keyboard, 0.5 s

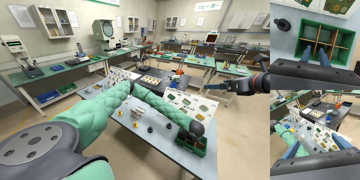R 399 232 374, -19 54 82, 97 -4 25, 110. L 383 680 348, 19 95 24, 80 -1 -59, 29. Base. Camera 757, 0 57 82, 100 1 0

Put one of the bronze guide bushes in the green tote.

R> a1 L> a96 r20 w33 q2 z19
